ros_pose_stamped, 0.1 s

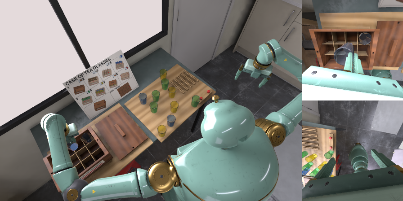R 341 -361 317, 1 0 -100, -74 -67 -1, 110. L 412 590 212, -1 5 -100, 10 -99 -5, 4. Base. Camera -18 280 1066, 50 -15 -85, -35 -93 -5
right_pose: {position: {x: 0.3406, y: -0.3609, z: 0.3167}, orientation: {x: -0.914, y: 0.405, z: -0.004, w: 0.004}}
right_gripper: {position: 0.1100}
left_pose: {position: {x: 0.4119, y: 0.5902, z: 0.2125}, orientation: {x: -0.998, y: -0.049, z: 0.002, w: 0.025}}
left_gripper: {position: 0.0042}
base: {forward: 0.0000, left: 0.0000, turn_left: 0.000}

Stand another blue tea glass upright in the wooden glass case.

right_pose: {position: {x: 0.3407, y: -0.3611, z: 0.3166}, orientation: {x: -0.914, y: 0.405, z: -0.003, w: 0.004}}
left_pose: {position: {x: 0.4082, y: 0.6447, z: 0.2120}, orientation: {x: -0.999, y: -0.036, z: 0.005, w: 0.031}}
left_gripper: {position: 0.0001}
